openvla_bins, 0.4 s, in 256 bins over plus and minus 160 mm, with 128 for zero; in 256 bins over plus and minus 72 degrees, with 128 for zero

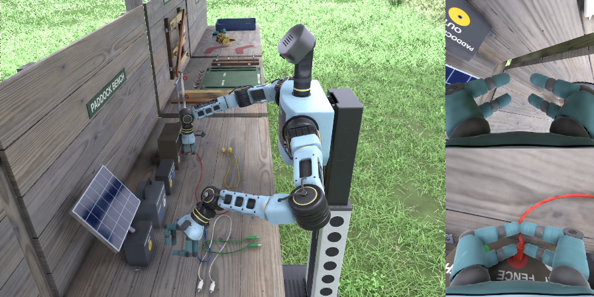R -174 34 1885, 2 87 49, 16 48 -86, 0, tips 19 -6 108, 19 7 107, -19 12 107, -19 -11 107. L -161 323 1133, -62 77 12, 64 59 -50, 25, tips 19 21 109, 19 -21 109, -19 -21 109, -19 21 109. Base. Camera 977, -4 -87 -49

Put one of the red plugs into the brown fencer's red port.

127 128 128 128 128 128 48 128 104 141 128 156 148 128 152 148 128 103 146 128 128 128 128 128 128 57 128 128 128 128 128 128 128 128 128 128 128 128 128 128 128
